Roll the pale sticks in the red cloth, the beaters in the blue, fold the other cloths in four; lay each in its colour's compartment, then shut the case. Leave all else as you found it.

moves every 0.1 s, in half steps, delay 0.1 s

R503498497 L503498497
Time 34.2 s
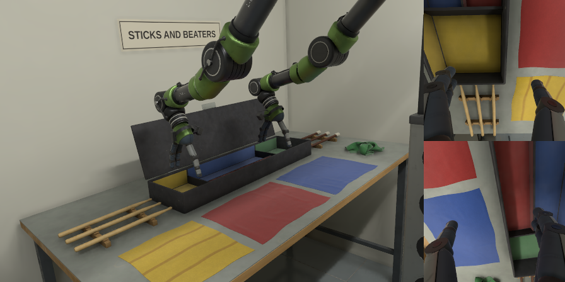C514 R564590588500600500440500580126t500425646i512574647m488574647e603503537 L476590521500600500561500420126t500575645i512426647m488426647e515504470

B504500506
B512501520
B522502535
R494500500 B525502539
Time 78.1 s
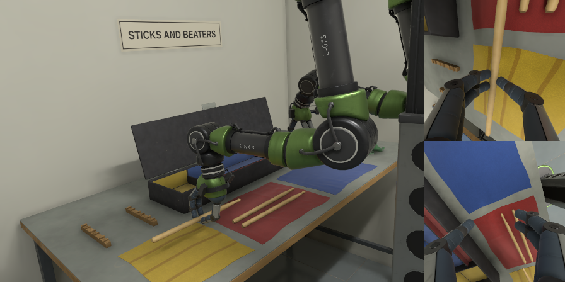C514 R582584550501600500539500408070t500456645i512543646m488543646e650543476 L495608467467588533560547435008t500512645i512486647m488486646e568544404

L623504527498502494500
L622506529498502494500
L620508530496500493500
L616508531495500494500
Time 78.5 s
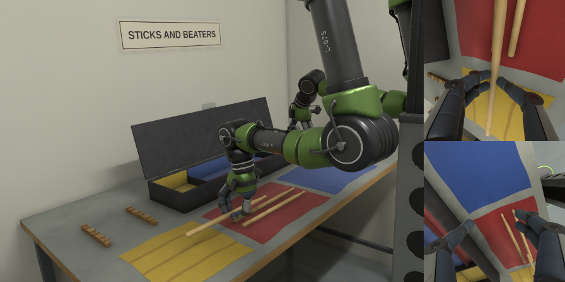C514 R582584550501600500539500408070t500456645i512543646m488543646e650543476 L515610472470590531561543434008t500512645i512486647m488486646e567542393

L610508536493500493500
L602510540492502491500
L592512547492502488500
L583514549492500488500
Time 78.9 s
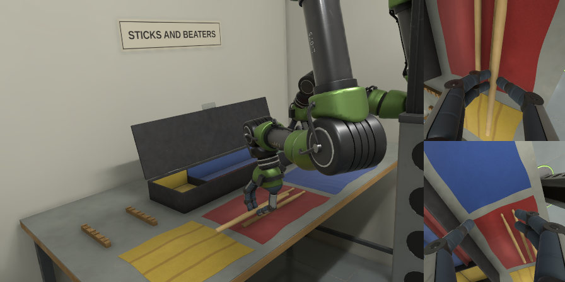C514 R582584550501600500539500408070t500456645i512543646m488543646e650543476 L531611477473592527563539432008t500512645i512486647m488486646e559542391

L576516550489500488500
L572516551489500488500
L568516552488500487500
L566516551488500487500
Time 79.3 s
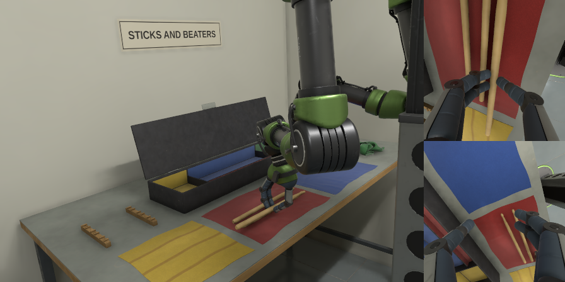C514 R582584550501600500539500408070t500456645i512543646m488543646e650543476 L546614486479596521565529430008t500512645i512486647m488486646e552545402

L561518548488500487500
L553520541487500485500
L535522528487500485500
L518520514487500485500
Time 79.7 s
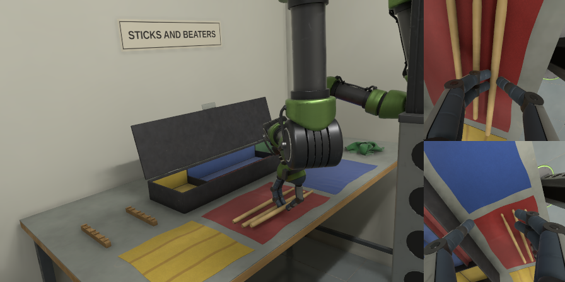C514 R582584551501600500539500408070t500456645i512543646m488543646e650543476 L555617493486598514567520429008t500512645i512486647m488486646e551547411

L505518503489500488500
L500514500492500491500
hold
hold
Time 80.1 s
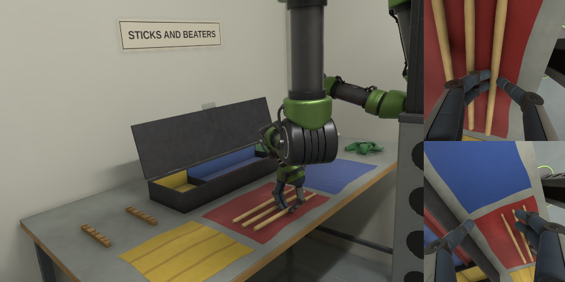C514 R582584551501600500539500408070t500456645i512543646m488543646e650543476 L556621494493599508568511427008t500512645i512486647m488486646e551547418

hold
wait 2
Lt500493498i500509497
L500500497
hold
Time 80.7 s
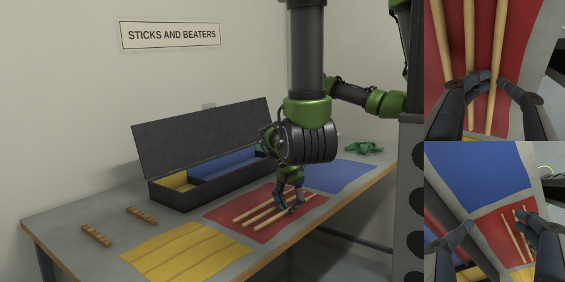C514 R582584551501600500539500408070t500456645i512543646m488543646e650543476 L556621494493599508568510427009t500512646i512487647m488486646e551547418

hold
L499492501503500503500
L496482504505500506500
L491470511509500508500
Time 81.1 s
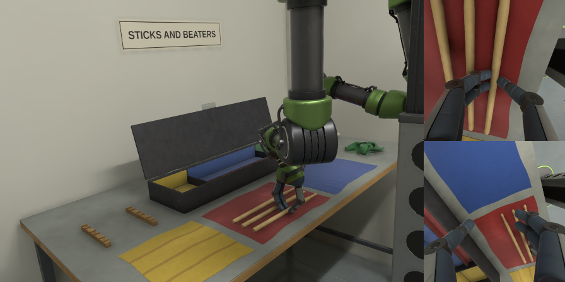C514 R582584551501600500539500408070t500456645i512543646m488543646e650543476 L556620494492599508568511428008t500513646i512487647m488487646e551547418

L485464516511500509500
L476472527509500508500
L467484535
L462494542
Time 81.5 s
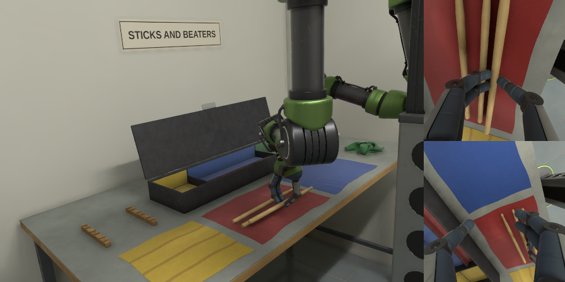C514 R582584550501600500539500408070t500456645i512543646m488543646e650543476 L553615498488598514567518428008t500513646i512487647m488487646e551547417

L462498542
L468506533497500500500
L476512524496500498500
L487516512
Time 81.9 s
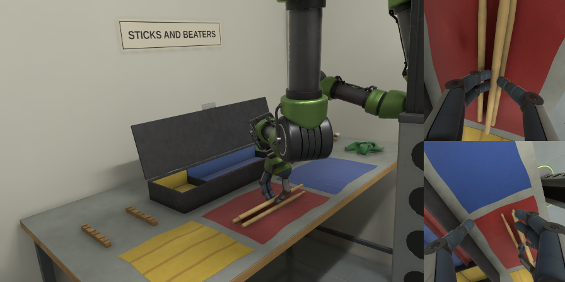C514 R582584551501600500539500408070t500456645i512543646m488543646e650543476 L546616505488598513567518428008t500513646i512487647m488487646e550547426

L494514505497500497500
L499508501
Lt500491496i500507497m500505498
hold
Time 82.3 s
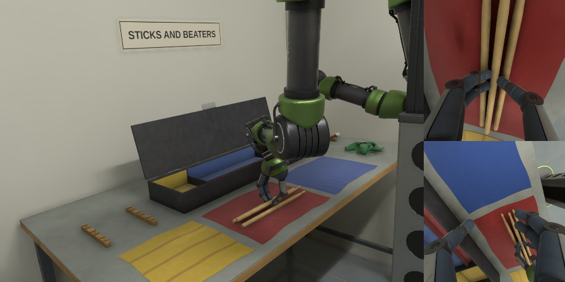C514 R582584551501600500539500408070t500456645i512543646m488543646e650543476 L545618506489599512567516428008t500513646i512487647m488487646e550546428

hold
hold
Lt500496499i500504499m500503499
Lt500501500i500501500m500501500
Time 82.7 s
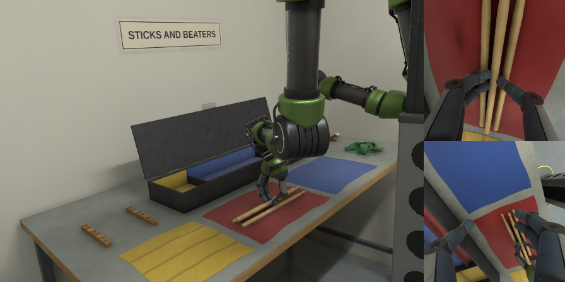C514 R582584551501600500539500408070t500456645i512543646m488543646e650543476 L545618506489599512568516428009t500512646i512487647m488486646e550546428

Lt500502500i500499500m500499500
Lt500503500i500497500m500497500
Li500497500m500496500
Lt500504500m500498500
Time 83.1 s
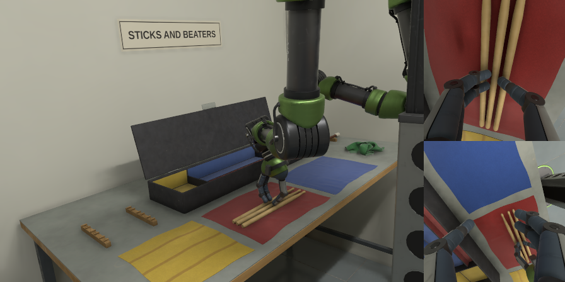C514 R582584551501600500539500408070t500456645i512543646m488543646e650543476 L545618506489599512568516428013t500515646i512485647m488484646e550546428

Lt500504500m500501500
Lt500504500
Lt500504500
hold
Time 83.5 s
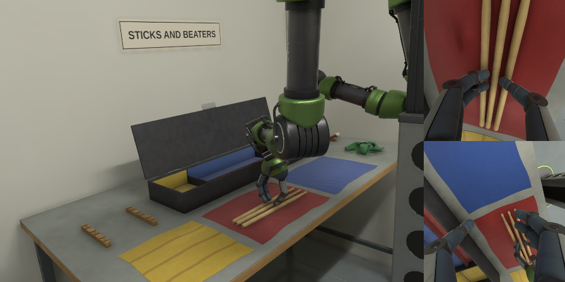C514 R582584551501600500539500408070t500456645i512543646m488543646e650543476 L545618506489599512568516428017t500518646i512483647m488484646e550546428

hold
hold
R502502496501498501500t500505500i500496500m500496500 L500494497504502504500t500506500i500495500m500495500
R502506490t500512500i500488500m500488500 L500488497512502511500t500512500i500491500m500490501
R504510486500496500500t500512500i500488500m500488500 L499478496519506518500t500512500
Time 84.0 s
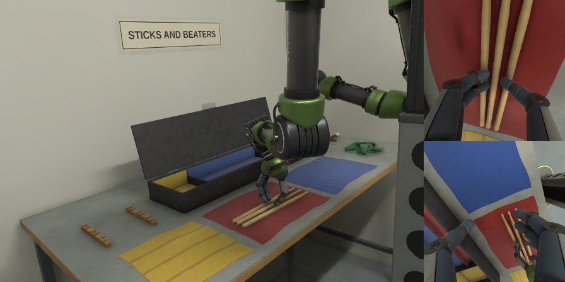C514 R582584551500600500539500408066t500458645i512541646m488541646e651543476 L545617506488598512567517428023t500522645i512481647m488483646e550547426

R504514480500494500500t500512500i500488500m500488500 L495470494524508524500
R504516480t500504500i500497500m500497500 L487468488522516528500t500500499m500497500
R504518478500494500500t500513497i500490498m500490498 L480472483517524528500t500497500m500498500
R504518478500494500500t500502500i500498500m500498500 L473478479506532524500t500496500
